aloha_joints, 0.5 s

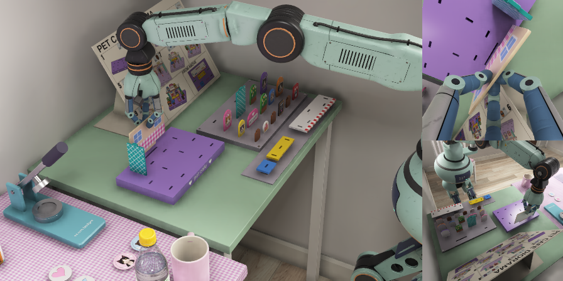R joints -5 63 28 0 79 13, 679 57 107, 0 1 -100, 99 -15 0, 0, tips 0 -8 146, 5 6 144, -5 6 145. Torso joints 240. Base. Camera 16 1254 981, 31 -76 -57, -93 -35 -4
[-0.079, 1.100, 0.495, -0.004, 1.383, 0.232, 0.00, 0.000, -0.008, 0.146, 0.005, 0.006, 0.144, -0.005, 0.006, 0.145, 0.240, 0.000, 0.000, 0.000]

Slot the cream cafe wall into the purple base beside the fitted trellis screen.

[-0.081, 1.138, 0.440, -0.006, 1.420, 0.235, 0.14, 0.000, 0.015, 0.131, -0.018, -0.010, 0.124, 0.018, -0.010, 0.125, 0.240, 0.000, 0.000, 0.000]
